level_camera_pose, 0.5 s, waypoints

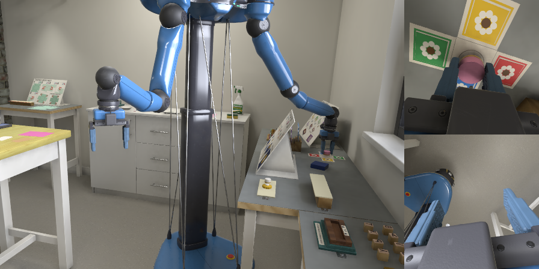R -298 280 1008, 0 100 0, -91 0 -42, 94. L 737 466 1730, 0 100 0, -99 0 11, 38. Base. Camera 1318, 1 22 98, 100 -4 0
R425570502500600500409500458094 L684617683500600500401500511038 B500500500

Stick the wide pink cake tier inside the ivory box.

R426570502 L684620682500600499401500511037
